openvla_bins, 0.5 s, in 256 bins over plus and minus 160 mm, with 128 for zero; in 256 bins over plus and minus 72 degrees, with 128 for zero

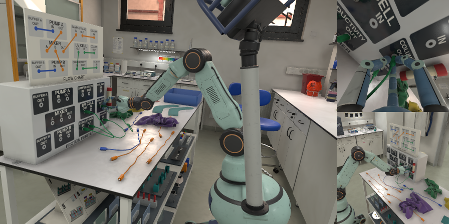R -347 -31 1216, -95 10 29, 15 -68 72, 11, tips 0 -14 147, 12 7 147, -11 6 148. Base. Camera 455, 8 -96 -25

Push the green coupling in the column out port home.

123 128 130 128 128 128 82 128 157 105 96 109 94 160 110 93 128 128 128
